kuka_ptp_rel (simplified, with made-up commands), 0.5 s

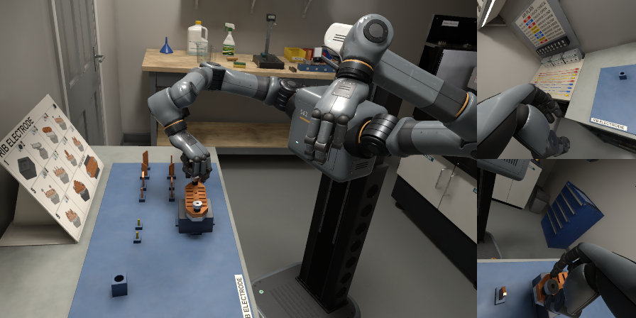R joints 90 52 -72 88 132 -76 -65, 547 -27 129, 1 1 -100, -45 89 0, 18, tips 17 23 124, 26 70 125, 6 44 75, -13 40 66. L joints 139 106 -100 121 92 -97 64, 474 355 375, -1 1 -100, -88 -47 1, 35, tips 17 -21 124, 26 -72 125, 6 -72 124, -13 -40 67. Torso joints 584. Base. Camera 938 779 650, -49 -74 -45, -85 51 9

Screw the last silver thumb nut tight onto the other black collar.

R: PTP_REL {A1 1.41, A2 -14.25, A3 2.87, A4 -16.49, A5 -1.79, A6 -25.87, A7 -30.62}
L: PTP_REL {A1 0.09, A2 -0.26, A3 0.07, A4 -0.01, A5 0.09, A6 -0.14, A7 0.20}
L: GRIP(34.8)
